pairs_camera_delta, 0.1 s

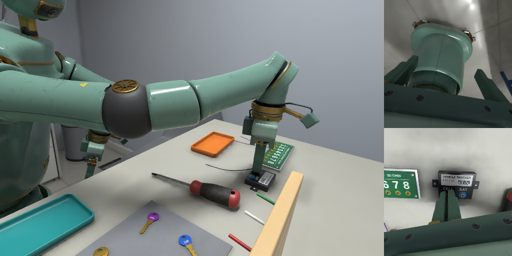R 154 89 522, -5 93 36, -33 32 -89, 3. L -354 149 766, -34 91 25, 30 36 -88, 110. Camera 1086, 6 -93 -35

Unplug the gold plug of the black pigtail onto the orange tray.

R: position x=+1 y=-5 z=-2 rotation rx=+0.0 ry=+0.0 rz=+0.0 grip=-3
